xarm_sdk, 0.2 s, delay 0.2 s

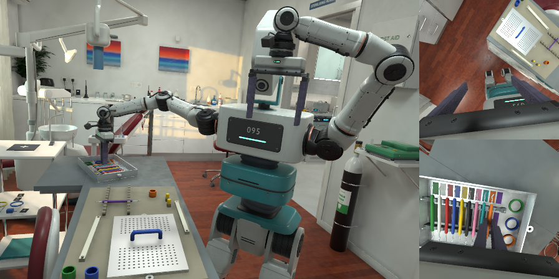R 128 -779 25, 0 0 -100, -35 -94 0, 11. L 287 103 400, 0 0 -100, 0 -100 0, 128. Base. Camera 1075 347 497, -85 -48 -21, -50 86 9
right.set_servo_cartesian([127.6, -779.2, 25.4, 179.9, -0.1, -20.3])
right.set_gripper_position(70)
left.set_servo_cartesian([287.0, 103.5, 399.7, 180.0, 0.0, 0.0])
left.set_gripper_position(850)
base.move(0.0, 0.0, 0.0)

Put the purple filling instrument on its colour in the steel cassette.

right.set_servo_cartesian([145.9, -751.8, 76.5, 179.7, -0.2, -22.3])
right.set_gripper_position(69)
left.set_servo_cartesian([286.9, 103.3, 399.8, 180.0, 0.0, 0.0])
